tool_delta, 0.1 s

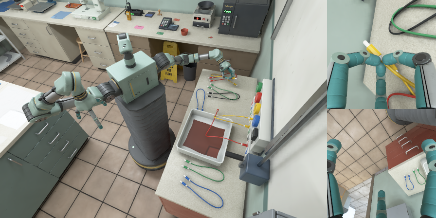R -408 691 509, 0 100 0, 100 0 6, 142, tips 0 -82 147, 71 41 147, -71 41 147. L 493 1032 1082, 49 51 -70, -86 42 -29, 4, tips 0 10 132, 9 -5 130, -7 -5 134. Base. Camera 1132, -6 79 61, 100 8 0

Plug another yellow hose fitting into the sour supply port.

R500500500500500500500 L543474472511496492496t500496498i500500500m507505495 B500500500
